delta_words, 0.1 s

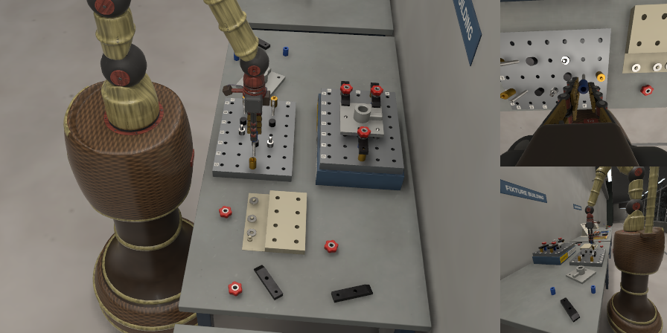R 8 1288 1304, 0 100 0, -8 0 -100, 20. Base. Camera 1427, 0 74 67, 100 0 0

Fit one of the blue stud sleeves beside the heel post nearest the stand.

R down 11 close 8 B500500500
